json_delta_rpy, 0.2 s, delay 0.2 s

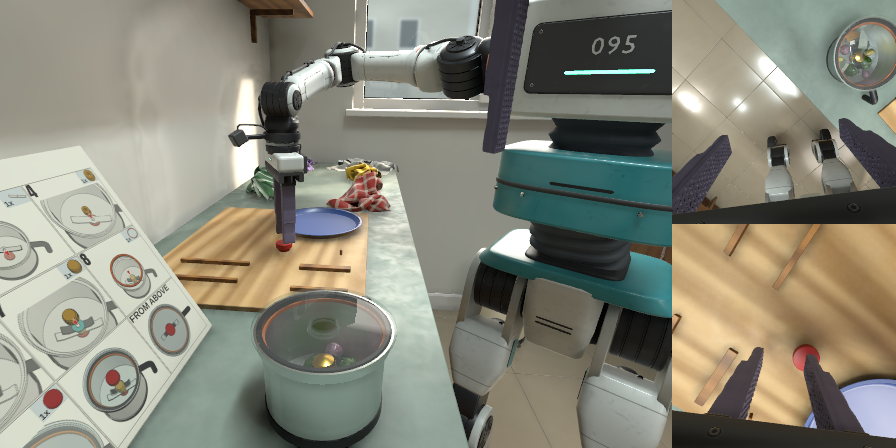R 319 -464 62, 0 0 -100, -46 -89 0, 49. L 465 45 301, 0 0 -100, 0 -100 0, 128. Base. Camera 786 82 334, -71 -62 -33, -66 75 1

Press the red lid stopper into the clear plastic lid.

{"right": {"position": {"x": -2.7, "y": -3.4, "z": -1.1}}}
